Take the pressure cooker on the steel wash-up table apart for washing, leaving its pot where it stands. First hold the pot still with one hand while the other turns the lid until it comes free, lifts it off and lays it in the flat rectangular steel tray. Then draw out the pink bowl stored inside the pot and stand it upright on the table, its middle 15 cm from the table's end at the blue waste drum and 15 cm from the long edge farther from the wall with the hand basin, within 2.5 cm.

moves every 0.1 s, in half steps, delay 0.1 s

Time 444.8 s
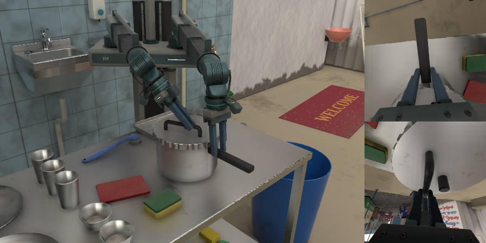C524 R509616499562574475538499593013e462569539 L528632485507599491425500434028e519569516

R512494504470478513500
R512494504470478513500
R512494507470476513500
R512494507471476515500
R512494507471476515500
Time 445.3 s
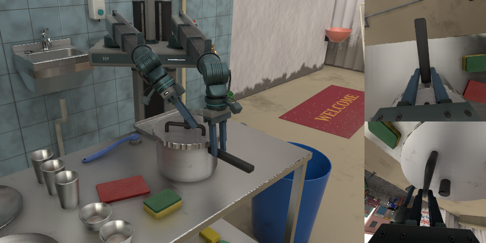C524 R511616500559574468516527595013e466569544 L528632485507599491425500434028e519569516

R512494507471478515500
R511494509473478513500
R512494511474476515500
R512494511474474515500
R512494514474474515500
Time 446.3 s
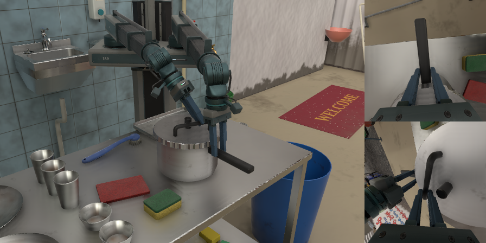C524 R517616506556574462463563569013e472569554 L528632485507599491425500434028e519569516

R504494524482468512500
R502496525487466509500
R501496523492462506500
R501496523495462503500
R498496523497462502500
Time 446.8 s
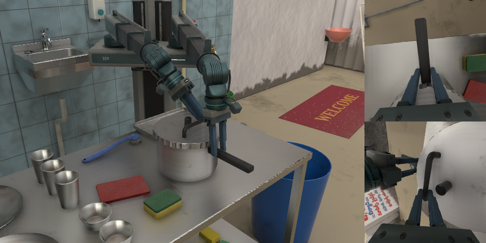C524 R518616512562574473441567546013e470569553 L528632486508599491425500434028e519569516

R497498524498460501500
R496498522501460502500
R493498519501466502500
R492498517501472502500
R493498512500482500500
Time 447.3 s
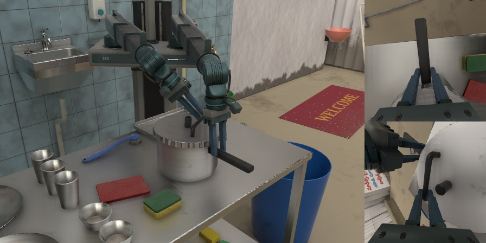C524 R518615516568573493430567525013e467569545 L528632486507599492425500434028e519569516

hold
hold
L498494504500500500528
hold
hold
hold
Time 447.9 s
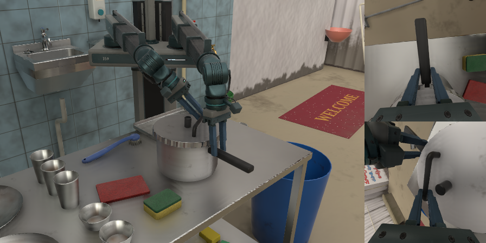C524 R517615517568573495429567522013e467569544 L527632486508599492425500434039e519569516

hold
hold
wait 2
R498492501 L500490500
R498480501e502482499 L498478501e501482497
R499464503e502468499 L499462503e501468497
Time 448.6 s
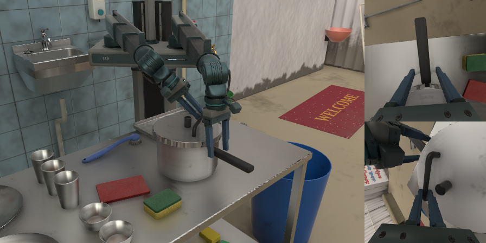C524 R517615517568573495429567522013e467568544 L528631486507599492425500434056e519568516

R498456504e502460499 L499454503e501460497
R498460504e502464499 L499458503e501464497
R498476501e501480497 L498476501e501480497
R498492501500500500500 L498490501
R498498501
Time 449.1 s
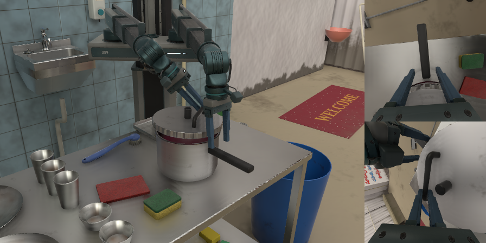C524 R517607517568574495429567522013e467561544 L528624486507599492425500434056e519561516

hold
hold
R496494527 L512492492494500499500
R492494556500498500500 L525490480487498499500
R489494584 L537488473482496498500
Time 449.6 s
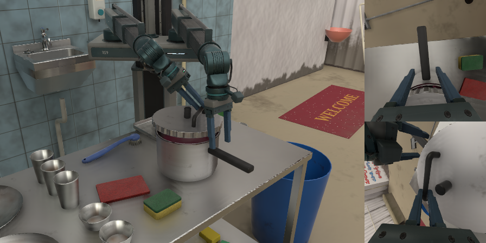C524 R517608522568574496429567522013e466561549 L530624483508599488425498434056e521561516

R488496597500496500500 L545484467479496497500
R487496603500494500500 L550484464476496497500
R487496603 L552480463476496497500
R486496604500496500500 L553478464476496497500
R486496604500496500500 L554476466476496497500
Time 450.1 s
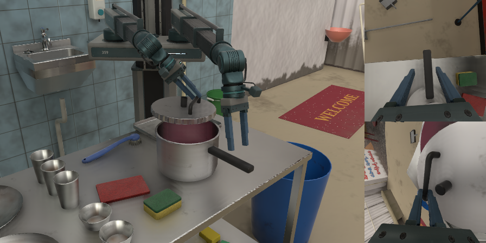C524 R514608548567574498428566519013e462561574 L544620474511594468428486432056e531561518

R487496603500496500500 L553474467475496495500
R488496604500496500500 L554472469475496495500
R487496605500496500500 L554470469475496495500
R486498604500496500500 L556468469475496495500
R487498603500494500500 L558466471477494494500
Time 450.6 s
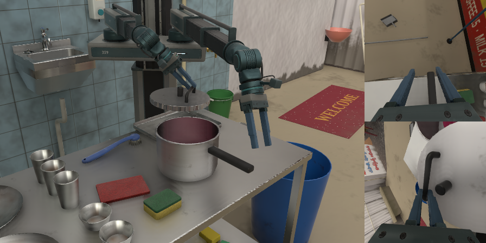C524 R510608576567574500427566517013e458561600 L559614465516584449429474434056e542561521

R488496600 L554466473477496494500
R488496585502496499500 L544468480481496496500
R490496564 L534474487485498496500
R495498535500498500500 L517484493
hold
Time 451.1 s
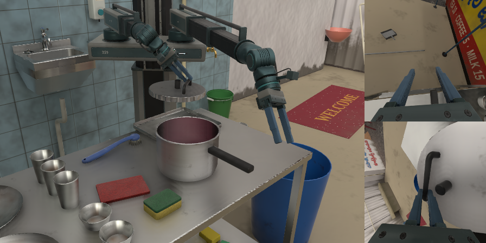C524 R508608595567574502427566515013e455561617 L569609459521575438430467437056e549561522

L498494501
hold
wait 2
R499500503 L498498501
R499508503e501512497 L498506501e499512498
R499522503e501524497 L499520503e500524500
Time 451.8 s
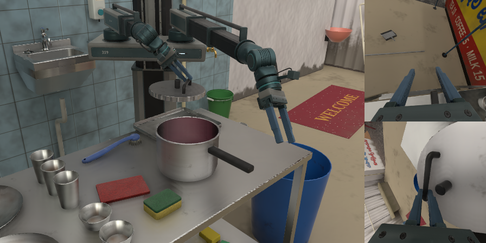C524 R508608595567574502427566515013e455562617 L569609459521575438430467437056e549562522

R498536501e501536497 L498532504e500536500
R498546501e503544498 L499544503e501544497
R498554501e506546498 L498552501e502546492
R499554503e506544498 L498552501e502544492
R499552503e503544498 L498550501e499544496
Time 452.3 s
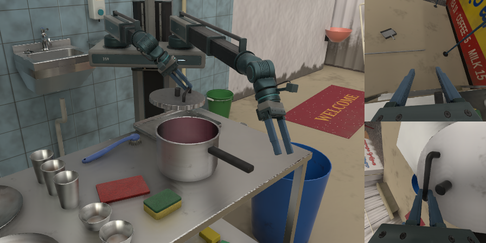C524 R508619595566575502426565515013e456573617 L569620459521576439430468436056e549573521

R497548502e501544497 L498546504e499544498
R497548502e501544497 L498546504494498499500e500544500
R498550501e501544497 L498546501e501544497
R498550501e502544496 L498548501e502544496
R498548501e501544497 L498548501e501544497
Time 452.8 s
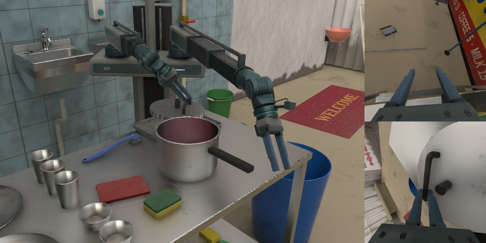C524 R508632595566575502425565515013e456586617 L569633459521576439431467436056e549586521

R497548502e501544497 L499546503e502544499
R498548501e501544497 L498546501e502544499
R499546503e501544497 L499544503e500544500
R499536503e496544498 L498534501e499544506
R498524501e496532498 L498522501e499532506
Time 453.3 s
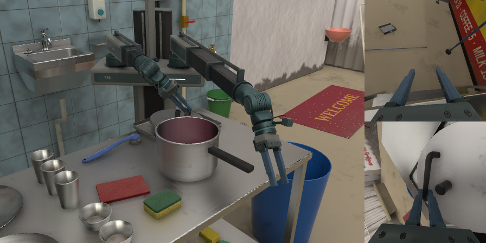C524 R508644595566575502426565515013e456598617 L569645459521576438431467436056e549598522

R498508501
hold
L499494503
hold
hold
R499500503499500503518
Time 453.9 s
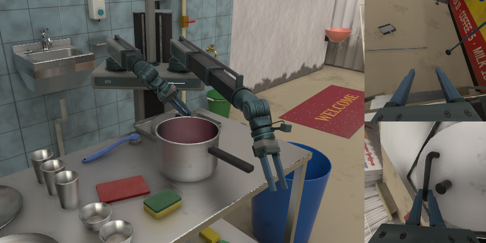C524 R508646595568574502427567515013e455600617 L569647459521575437430467436056e548600522

hold
L498496501
R499498503500498500500
hold
R498496501500500500500
R497496502
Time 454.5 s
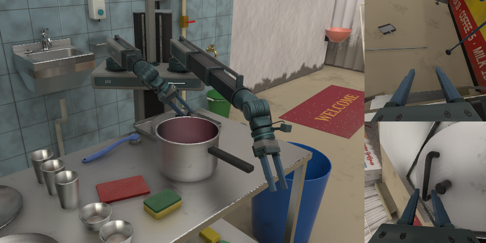C524 R508646595567574503427566515031e455600617 L569647459521575437431467436056e548600522

R489488502501500494500
R482480502499500488500
R479474502500500486500
R479476502500500486500
R486484500
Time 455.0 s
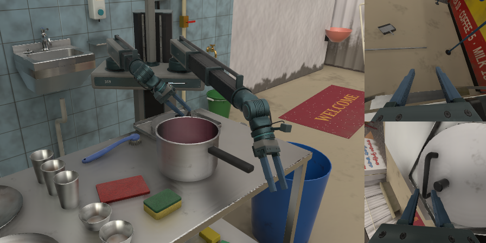C524 R505643595573568503432572515031e449600617 L569647459521575437430467436056e548600522

R494492502
hold
hold
R488484503502506492500
R474470501500514483469
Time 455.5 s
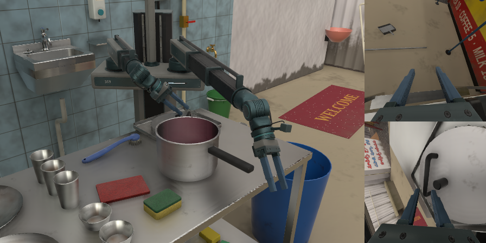C524 R503641595576565502436575516031e446600618 L569647459521575437431467436056e548600522

R456462489497522481500
R448464470492528481500
R448474436486530490500
R451488405480528499500
R452496390477526506500
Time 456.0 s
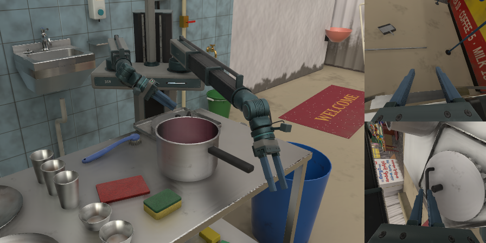C524 R490634582581555478450584522000e434600621 L569647459521575437430467436056e548600522

R452498390475524510500
R452498393476524511500
R449496392477522513500
R447494393476522514500
R446492394474520515500
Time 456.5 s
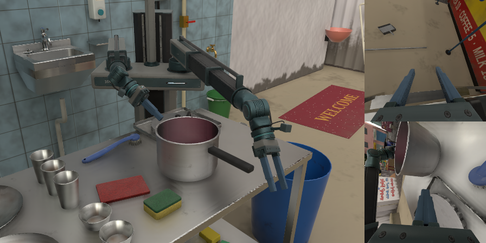C524 R479634555569555453446582516000e431600611 L569647459521575437430467436056e548600522

R445492397477518516500
R443494398479518519500
R442496399481516522500
R443500401482512524500
R443504398486510529500
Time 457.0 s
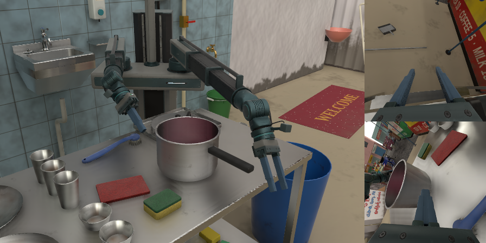C524 R463634524549554432432573509000e428600592 L569647459521575437430467436056e548600522

R445506400487508531500
R445506400490506531500
R444506403491506533500
R445506400492506534500
R447504400494504533500
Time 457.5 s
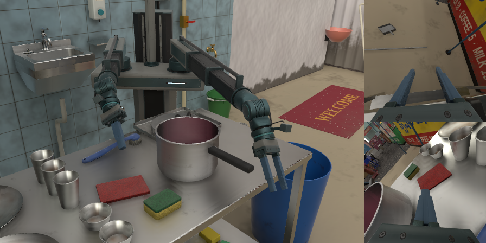C524 R448637497528559424414550507000e427600570 L569647459521575437431467436056e548600522

R452506400496502534500
R456512402500500536500
R465522408509498535500
R473530417515496533500
R477532426520496533500
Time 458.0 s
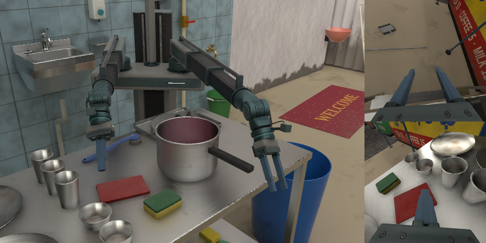C524 R438643471509568427402521507000e429600542 L569647459521575437430467436056e548600522

R480532434523496530500
R481524447520498523500
R484514462514498517500
R490504482508500512500
R497498495
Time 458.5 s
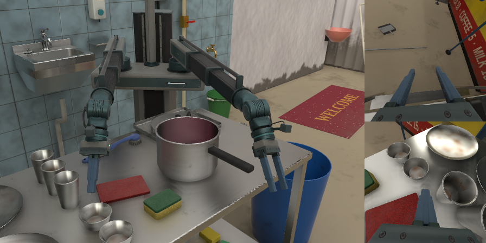C524 R434650458496579438400500506000e433600522 L569648459521575437430467436056e548600522

R498496501500500500500
hold
hold
hold
R499504503e499510498 L499504503e501510497
R499518503e499524498 L498518501e501524497
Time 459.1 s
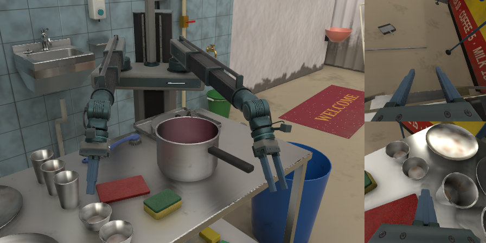C524 R434650458496579439400500506000e433601522 L569648459521575437431467436056e548601522

R498530501e501534497 L498530501e501534497
R500528500e499532496 L498528501e501532497
R498514501e501520497 L499514503e501520497
R499500503
hold
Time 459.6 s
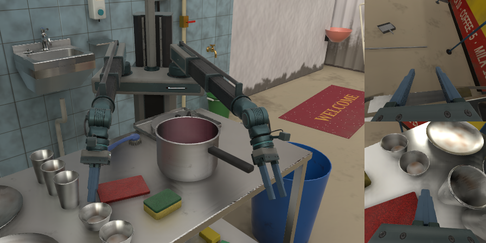C524 R434657458496579438400500506000e433607522 L569655459521575437430467436056e548607522

hold
hold
R508494509
R518494517
R528494524
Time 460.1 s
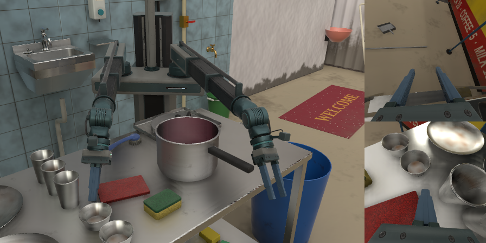C524 R436656460496579438400500506000e434607524 L569654459521575437430467436056e548607522

R532494526
R536494529
R537496530
R532496526
R527496523 L498494501
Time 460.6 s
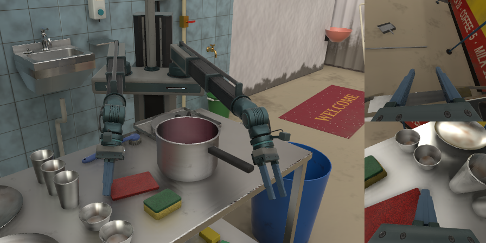C524 R445656467496579438400500506000e442607530 L569654459521575437430467436056e548607522

R521494517
R513494513
hold
R501496504
hold
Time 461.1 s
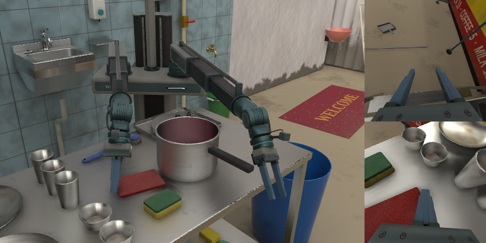C524 R448656469496579438400500506000e445607533 L569654459521575437430467436056e548607522

hold
R498494501
R498490501e499494496 L498488501e501494497
R498480501e499484496 L498478501e501484497
R498468501e501472497 L499466503e501472497
R498456501e499464498 L499456503e502464499
R499448503e500458500 L499448503e500458500
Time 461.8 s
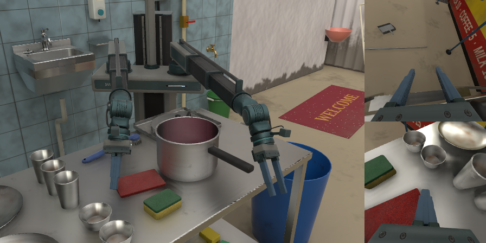C524 R448651469496579438400500506000e445602533 L569649459521575437430467436056e548602523

R499440503e501454504 L498438501e499454503
R499438503e501454504 L498436501e498454504
R498440501e499456503 L498440501e499456503
R498440501e500456500 L498440501e500456500
R498442501e500456500 L498442501e500456500
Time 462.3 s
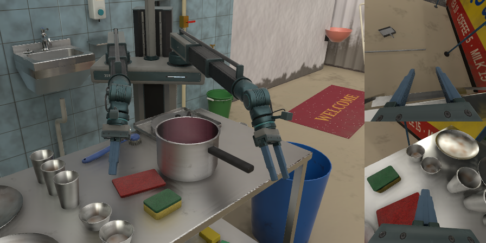C524 R448638469496577437400500506000e445589534 L569636459522574436430466437056e548589523

R499444503e499456498 L499444503e502456499
R498444501e501456497 L499444503e501456497
R498442501e500456500 L499442503e500456500
R498442501e499456498 L498442501e500456500
R499442503e500456500 L498442501e500456500
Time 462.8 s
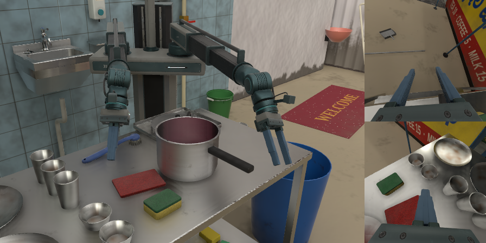C524 R448625469496577437400500506000e445576534 L569623459522574436430466437056e548576523

R499444503e501456497 L498444501e501456497
R499444503e501456497 L498444504e502456499
R498444501e499456498 L498442504e500456500
R498442501e499456498 L498442501e500456500
R498442501e499456498 L498442501e501456497
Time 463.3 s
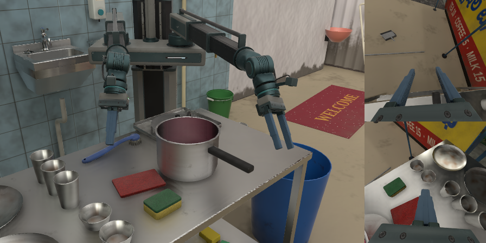C524 R448613469496578437400500506000e445564534 L569611459522574436430466437056e548564523

R499446503e499456496 L498446501e502456496
R499456503e499456491 L499456503e503456491
R498468501e499468491 L499468503e503468491
Re498486494 L498482501e502486496
Le501498497
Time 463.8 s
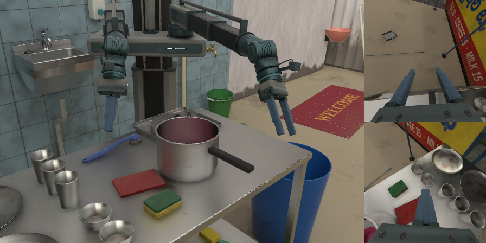C524 R448605469496579438400500506000e445555533 L569602459521575437431467436056e548555522

hold
L499494503
hold
L498494504500500500476
R499492506 L482500510504502502500
R498492508499500498500 L460506520509504503500
R497490514497500499500 L436514531515504504500
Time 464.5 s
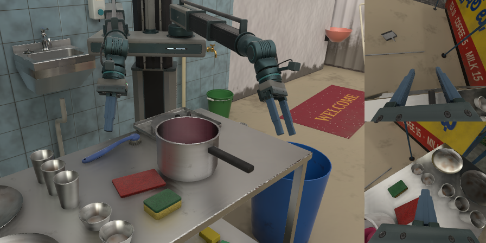C524 R448605470496579438400500506000e445555534 L567603460520576439430467436044e546555523

R496490515497500499500 L419520540519506507500
R497490517497500499500 L411522548522506507500
R497490517497498499500 L410522549522506507500
R497490517497498499500 L411520550523508506500
R497490517496500498500 L410520553523508506500
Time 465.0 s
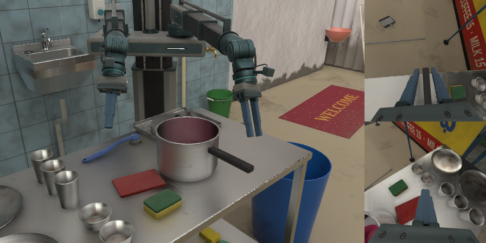C524 R448603473497577436400500506000e444555539 L546610471512587453428475435032e530555526

R498490516496500498500 L412516555523508506500
R498490516 L412514555523508506500
R498490516496500501500 L414512555523508506500
R497490517 L414512558525508505500
R497490517497498499500 L414510563525508505500
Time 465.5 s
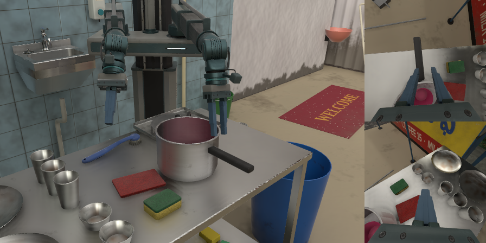C524 R447602477497575434400501506000e444555544 L522615485505596471425485436032e514555528

R497490517497498499500 L414506563524508503500
R497490517496500498500 L414504563524508503500
R498490516496500498500 L417502563526508502500
R497490514 L430500557523508502500
R498492511498500501500 L446498546518508502500
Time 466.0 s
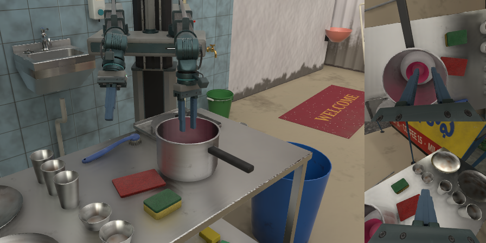C524 R447601481499573431400503505000e442555549 L500618502501600493420497440032e497555531

R500492507498500501500 L469496528511504502500
R501494504 L486496512
hold
hold
hold
hold
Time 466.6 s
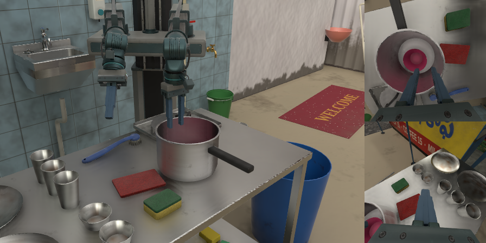C524 R447601482498572431400502505000e443555550 L494618506500600500419500442032e494555531

hold
R499504503e499510498 L501504502e501510497
R499520503e499524498 L499520503e501524497
R500534500e498538497 L498534501e501538497
R500546500e500544493 L498546501e501544497
R499554503e498544489 L498554501e501544497
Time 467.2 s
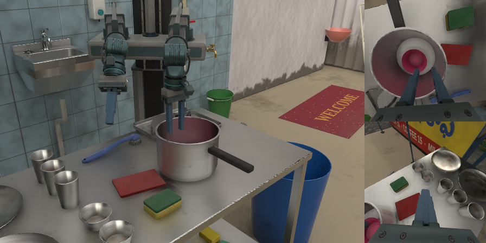C524 R447606482498572431400502505000e442559550 L494624506500600500419500442032e494559531

R499552503e497546492 L499554503e501546497
R499546503e498544497 L499552503e501544497
R499546503e499544498 L501552502e501544497
R499548503e499544496 L501554502e501544497
R501548502e499544496 L500552500e501544497
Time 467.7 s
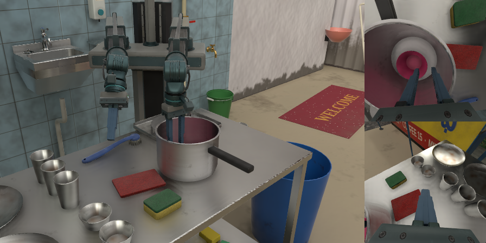C524 R447621482498573432400502505000e442574549 L494637506500600500419500442032e494574531

R499546503e499544496 L498554501e501544497
R499546503e499544498 L499552503e499544498
R498538501e498544501 L499546503e499544498
R500526500e499536503 L499532503e501536497
hold
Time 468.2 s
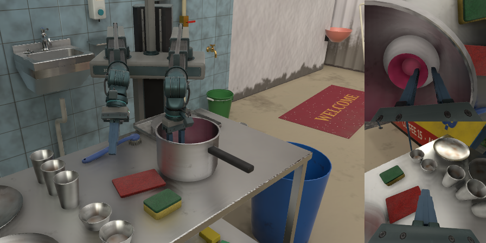C524 R447632482498572431400502505000e442586550 L494649506500600500419500442032e494586531

R499496503
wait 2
L500496500
hold
L499496503
L500496507500500500468
hold
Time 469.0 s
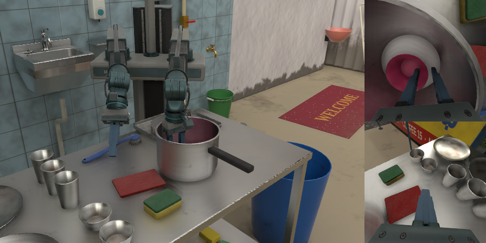C524 R447632482498572431400502505000e442586550 L494650506500600500419500442032e494586532

L498496504
hold
hold
hold
hold
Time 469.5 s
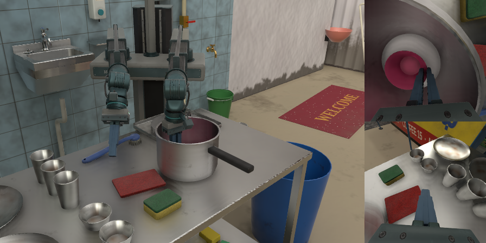C524 R447632482498572431400502505000e442586550 L494649507500600500419500442007e494586532

hold
R501494502 L499494503
R501484502e499490498 L499486503e503490501
R499472503e499476498 L499472503e503476501
R499458503e499464498 L498458501e503464498
